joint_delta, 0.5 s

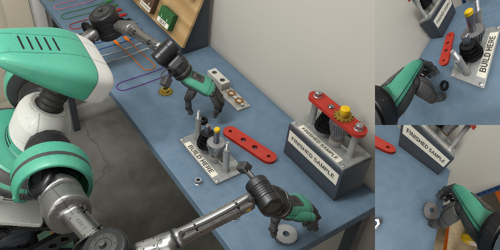R joints -26 105 67 81 101 -65 -5, 655 -459 39, 2 1 -100, 98 17 2, 69, tips 15 5 124, 21 89 126, 4 89 125, -12 89 122, -28 91 109. L joints 134 34 -85 107 77 -72 51, 595 -10 42, 4 -3 -100, -89 45 -4, 58, tips 15 -10 124, 21 -83 126, 4 -83 125, -12 -84 122, -28 -85 109. Torso joints 28. Base. Camera 206 -1052 1001, 23 70 -67, 95 -31 1

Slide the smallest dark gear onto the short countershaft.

R500500500500500500500499t500500500i500500500m500500500r500500500l500500500 L473512485528463517521488t500492500i500507500m500505500r500507500l500506500 B500500500
